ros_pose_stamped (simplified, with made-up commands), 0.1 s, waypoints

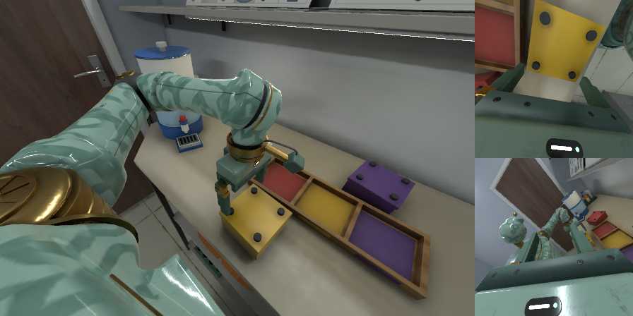R 376 -223 403, 0 100 0, 87 1 -50, 62. L 352 196 97, -1 0 -100, -100 0 1, 110. Base. Head 42 43. Camera 173 55 414, 54 49 -68, 67 -74 0
right_pose: {position: {x: 0.3758, y: -0.2227, z: 0.4032}, orientation: {x: -0.611, y: -0.354, z: -0.353, w: 0.614}}
right_gripper: {position: 0.0618}
left_pose: {position: {x: 0.3521, y: 0.1961, z: 0.0973}, orientation: {x: 0.706, y: -0.708, z: -0.004, w: 0.005}}
left_gripper: {position: 0.1096}
base: {forward: 0.0000, left: 0.0000, turn_left: 0.000}
head: {pan: 0.733, tilt: 0.749}

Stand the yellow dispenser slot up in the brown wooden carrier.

right_pose: {position: {x: 0.3764, y: -0.2230, z: 0.4032}, orientation: {x: -0.615, y: -0.353, z: -0.353, w: 0.611}}
left_pose: {position: {x: 0.3510, y: 0.1971, z: 0.0969}, orientation: {x: 0.684, y: -0.729, z: -0.005, w: 0.004}}
left_gripper: {position: 0.1100}
base: {forward: 0.0002, left: 0.0002, turn_left: 0.001}
head: {pan: 0.732, tilt: 0.749}
